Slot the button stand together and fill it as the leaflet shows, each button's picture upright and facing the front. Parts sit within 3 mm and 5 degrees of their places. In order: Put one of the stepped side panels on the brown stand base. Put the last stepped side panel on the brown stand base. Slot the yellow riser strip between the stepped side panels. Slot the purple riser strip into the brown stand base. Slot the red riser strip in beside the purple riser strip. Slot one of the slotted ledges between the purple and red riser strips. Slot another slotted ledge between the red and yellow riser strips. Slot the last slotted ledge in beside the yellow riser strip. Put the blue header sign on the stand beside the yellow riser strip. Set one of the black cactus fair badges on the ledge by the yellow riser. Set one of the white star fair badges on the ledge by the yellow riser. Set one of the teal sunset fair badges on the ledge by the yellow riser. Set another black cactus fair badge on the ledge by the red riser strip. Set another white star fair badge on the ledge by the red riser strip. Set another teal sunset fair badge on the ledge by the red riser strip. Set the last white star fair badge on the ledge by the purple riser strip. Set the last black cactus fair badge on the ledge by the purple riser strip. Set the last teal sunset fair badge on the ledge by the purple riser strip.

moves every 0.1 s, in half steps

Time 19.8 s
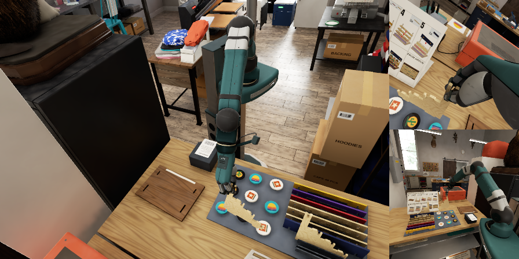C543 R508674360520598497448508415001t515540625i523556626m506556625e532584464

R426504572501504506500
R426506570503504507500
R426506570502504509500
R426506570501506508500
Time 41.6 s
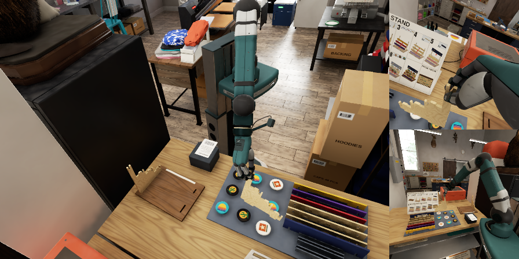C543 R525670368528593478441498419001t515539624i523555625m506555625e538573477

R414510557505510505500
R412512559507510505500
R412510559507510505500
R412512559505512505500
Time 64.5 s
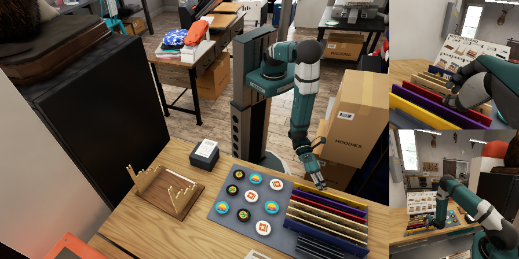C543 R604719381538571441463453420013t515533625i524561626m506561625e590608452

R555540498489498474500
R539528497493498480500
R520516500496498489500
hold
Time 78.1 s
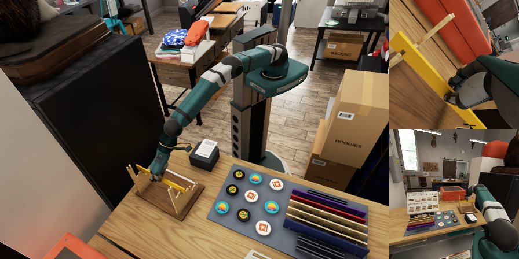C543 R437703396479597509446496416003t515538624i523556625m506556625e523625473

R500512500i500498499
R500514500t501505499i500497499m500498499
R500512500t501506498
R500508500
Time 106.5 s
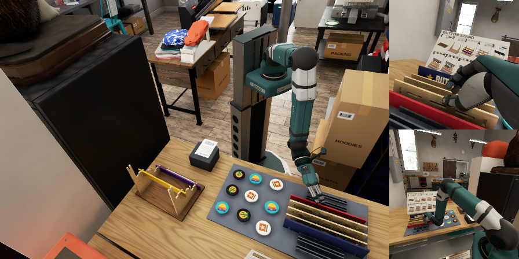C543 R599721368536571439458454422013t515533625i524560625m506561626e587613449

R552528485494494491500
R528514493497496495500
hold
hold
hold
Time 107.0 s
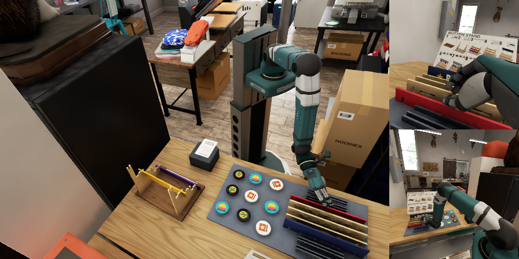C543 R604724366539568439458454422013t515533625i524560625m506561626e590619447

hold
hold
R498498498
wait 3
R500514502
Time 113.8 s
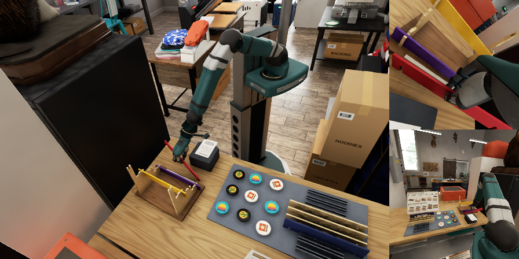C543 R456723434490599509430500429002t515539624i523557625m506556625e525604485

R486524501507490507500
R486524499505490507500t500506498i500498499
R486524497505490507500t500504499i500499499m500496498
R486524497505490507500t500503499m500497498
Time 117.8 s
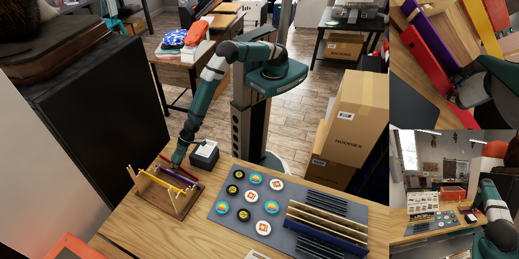C543 R449731432477596516443500418000t516541622i523557624m506556624e521612483

R493412462493498507500t502519492i498489496m499490496
R488416443488498508500t502517493i498490496m499491496
R485428428486498510500t501516493i499491496m500492496
R484438420484498509500t501514494i499491497m500493496
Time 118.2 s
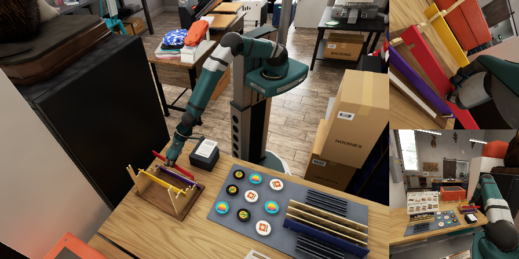C543 R446713420471595508445490417001t515541623i523557625m506556624e526605482

R485462426486498510500t501513495i499492497m500493497
R490498441488498508500
R495514462491500504500
R497510483m500494497
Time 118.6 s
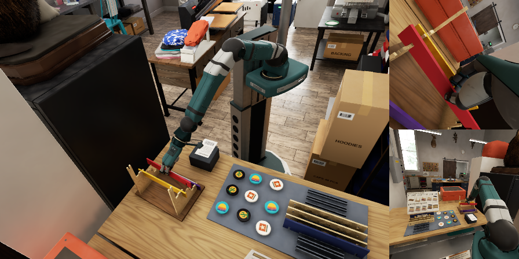C543 R443710407466594499446480418001t515540623i524556625m506556624e526610478

hold
hold
hold
R502504498499496506500
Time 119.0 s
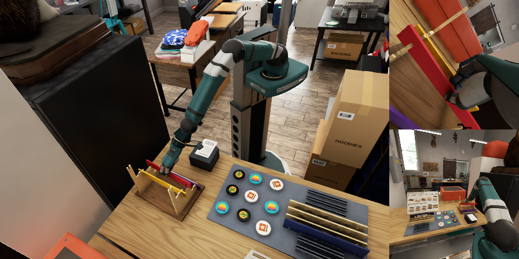C543 R443710406466594499446479418001t515540623i524556624m507556624e526610478

R504506499498494510500
R504506501498494510500
R504506501498496510500
R504508499498496512500
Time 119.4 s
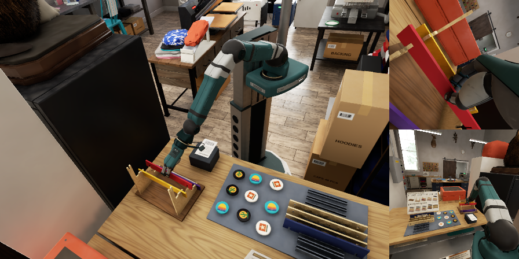C543 R444711406459591496451475417001t515540623i524556624m507556624e526611477

R504506499498496510500
R504504501499498506500
hold
hold
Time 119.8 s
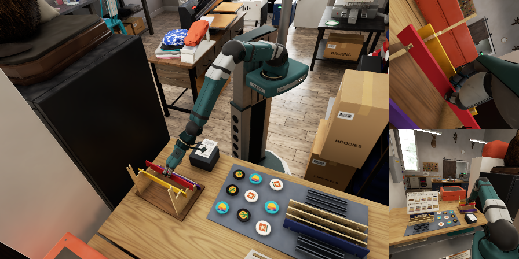C543 R444712406455589494454471416001t515540623i524556624m507556624e526611477

hold
R498498500
R496500501500502498500
R498504502
R500506500
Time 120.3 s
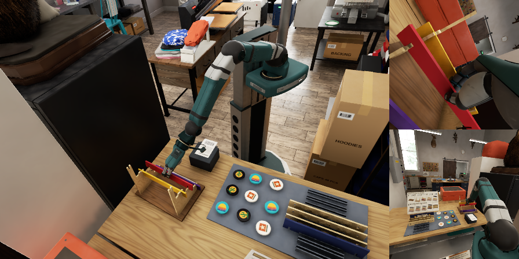C543 R444713406455589495453472416001t515540623i524556624m507556624e526611477

R500508500
R500508500
R500510500
R500510500
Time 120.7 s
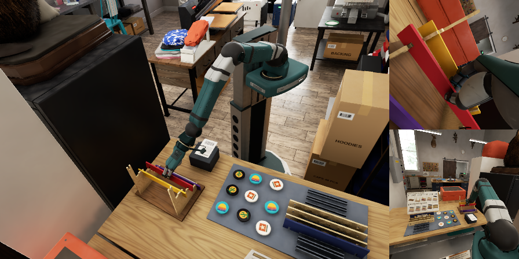C543 R444715406455589495453472416001t515540623i524556624m507556624e526613476

R502508500
R502506500
R500506500
R500506500
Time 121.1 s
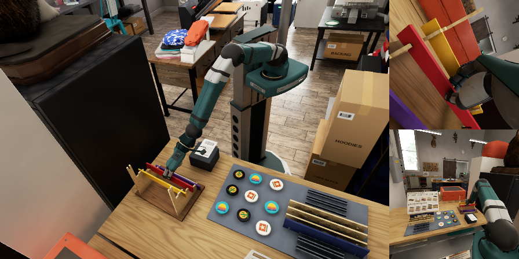C543 R444716406455589495453472416001t515540623i524556624m507556624e525614476

R500506500
R500506500i498493497m499493496
R500506500
R500506500
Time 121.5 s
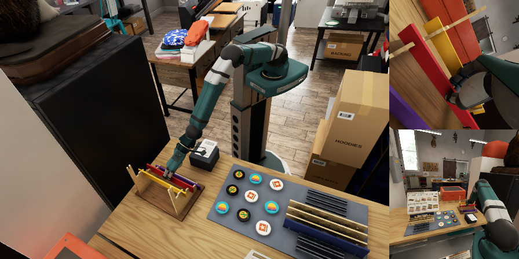C543 R444718406455589495453472416001t515540623i523556624m506556624e525615476

R500506500
R500506500t502516494i499492497m500492496
R500506500t502517493i499491497
R500506500
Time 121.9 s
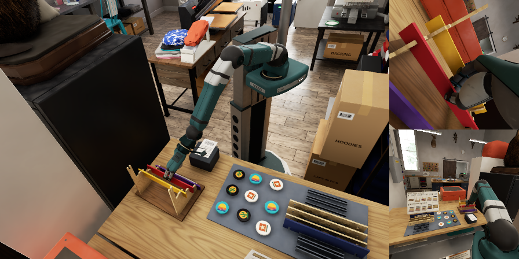C543 R444719406455589495453472416001t515540623i523556624m507556624e525616476

R500504500m499491496
Rt501516494i498492497m499492496
hold
Rt501514495
R500504500t501513495i499493497m499493496
R500508500
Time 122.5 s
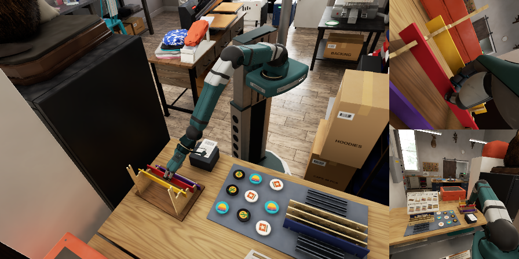C543 R444719406455589494453472416001t515540623i523556624m506556624e525616476

R500512500t501512496m499493497
R500514500t502513495
R498516500t502514494i499492497m500492496
R498516500
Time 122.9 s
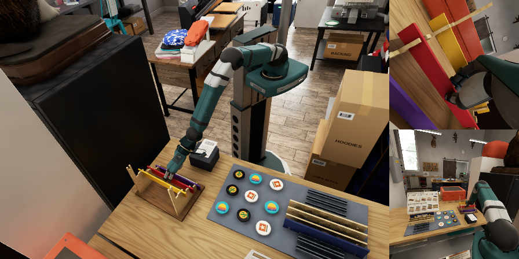C543 R443721406455589495453472416001t515540623i524556624m506557625e524618475

R500512498t502514495
R500508498m499491495
hold
hold
R500500500
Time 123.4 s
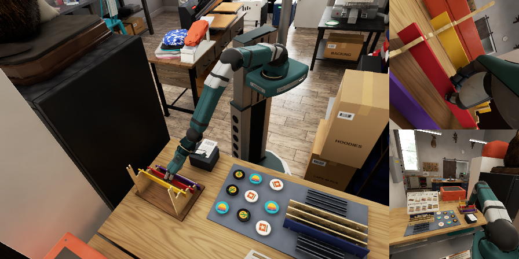C543 R444722406455589495453472416001t515541623i524556624m507557624e524619475

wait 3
Rt501508497i499495498m499494497
Rt500501500i500499500m500499500
Rt500498500i500502500m500502500
Rt500498500i500502500
hold
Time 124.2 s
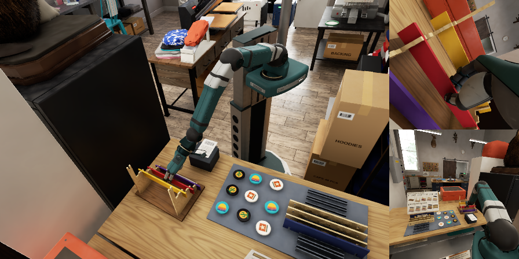C543 R443722406455589495453472416006t515538623i524558625m507559625e524618475

hold
R500496498i500499500
R498484500
R498474500
R500470500
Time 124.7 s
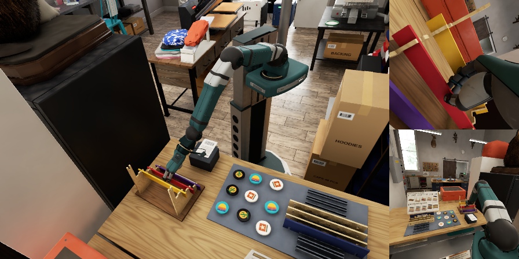C543 R443719406455589495453472416006t515537623i524558625m507559625e525616476

R500474500
R500486500
Rt500498500i500501500m500501500
Rt500497501i500502501
Rt500496501m500501501
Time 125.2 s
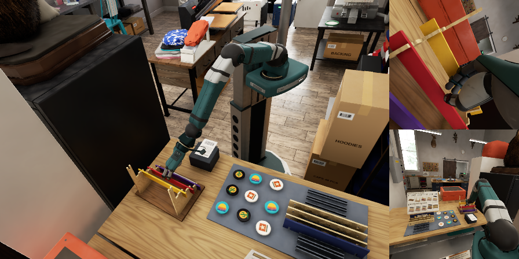C543 R443716406455589495453472416008t515536623i524558625m507559625e525614476

R515494497498500500500t500496501i500502501m500502501
R554482485492498497500
R586472477487498496500i500501500
R596468475485496493500
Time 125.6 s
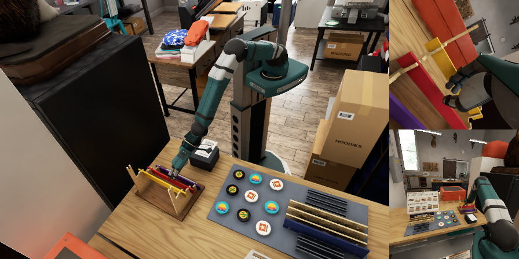C543 R454712403457590489454468417013t515533624i524560626m507561626e530608475

R596470473485496493500
R597474471485496491500
R599480471485494491500
R601488472485494491500
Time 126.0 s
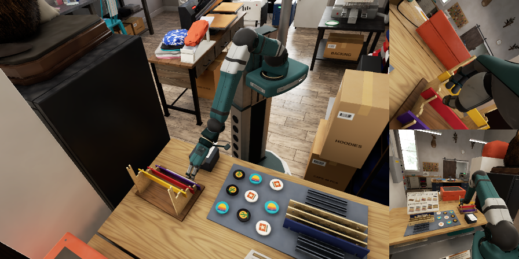C543 R475706397463590477455461420013t515533624i524561626m507561626e539599474

R601494472485494491500
R599498471486492489500
R601500470486492489500
R601500470486492489500
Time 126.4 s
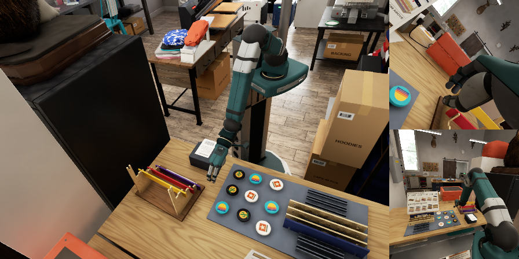C543 R497705390471589465456455422013t515533624i524561626m507561626e547595471

R601500470486490489500
R601500470486490487500
R601502470486490485500
R601502470488490486500
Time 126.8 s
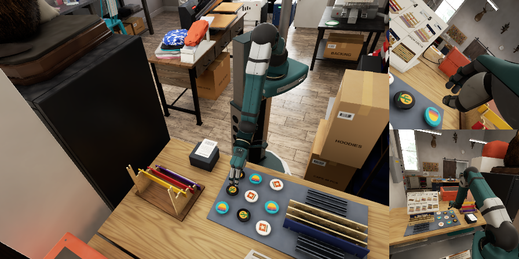C543 R519705383482587454457451424013t515533624i524561626m507561626e555595467

R603502470488488488500
R603500470488488488500
R603500470488488486500
R601500470489488484500
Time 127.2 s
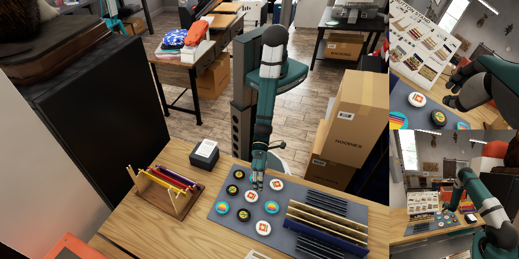C543 R542705377495584445459448425013t515533624i524561626m507561626e564596462

R601502472489488484500
R601504472489488484500
R601508470491488484500
R599516469491488484500
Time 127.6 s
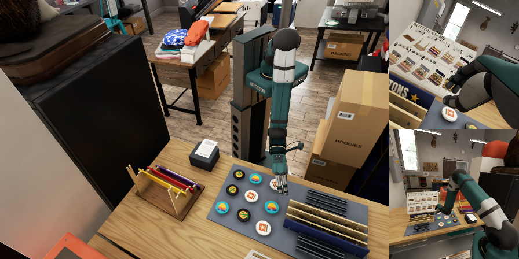C543 R564706370510579439459448425013t515533624i524561626m507561626e573599458

R597526471491488484500
R595536473493488482500
R592542474493488482500
R592546474493488484500
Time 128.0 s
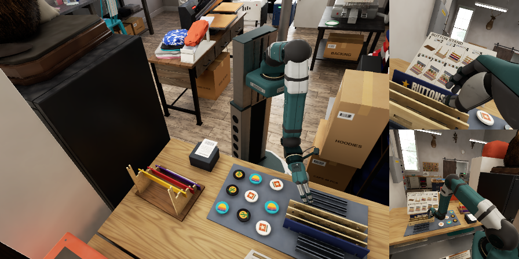C543 R585713364525573437459449425013t515533624i524561626m507561626e582609451

R584542477495490485500
R566532482496492487500
R543522488495494493500
R519510495
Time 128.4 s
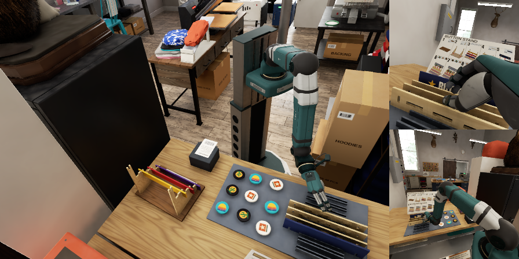C543 R599720359535568436459449424013t515533624i524561626m507561626e588619447

R506502499500500498500
hold
R500498500500500500500
hold
R500500500
